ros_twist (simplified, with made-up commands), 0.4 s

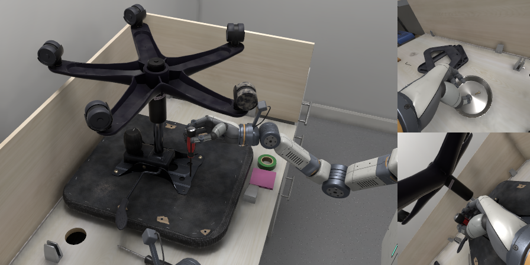R 643 -116 251, 58 82 0, 82 -58 0, 16, tips 14 31 124, 21 62 125, 5 62 124, -12 62 121, -28 60 109. L 651 334 114, 37 -28 -88, -61 -79 0, 20, tips 15 -22 124, 15 -72 125, 7 -43 74, -10 -40 66, -21 -39 59. Camera 344 779 1033, 23 -74 -63, -95 -32 3

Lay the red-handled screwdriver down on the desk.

right_twist: {linear: {x: -0.149, y: 0.038, z: -0.006}, angular: {x: -0.27, y: -0.19, z: 0.28}}
right_gripper: {position: 0.000}
right_thumb: {thumb_x: 0.006, thumb_y: 0.021, thumb_z: -0.010}
right_index: {index_x: 0.001, index_y: -0.013, index_z: -0.005}
right_middle: {middle_x: 0.000, middle_y: -0.008, middle_z: -0.002}
right_ring: {ring_x: 0.000, ring_y: 0.000, ring_z: 0.000}
right_little: {little_x: 0.000, little_y: 0.000, little_z: 0.000}
left_twist: {linear: {x: -0.117, y: 0.041, z: 0.040}, angular: {x: -0.05, y: -0.05, z: 0.16}}
left_gripper: {position: 0.020}
left_thumb: {thumb_x: 0.000, thumb_y: 0.000, thumb_z: 0.000}
left_index: {index_x: 0.000, index_y: 0.000, index_z: 0.000}
left_middle: {middle_x: 0.000, middle_y: 0.000, middle_z: 0.000}
left_ring: {ring_x: 0.000, ring_y: 0.000, ring_z: 0.000}
left_little: {little_x: 0.000, little_y: 0.000, little_z: 0.000}
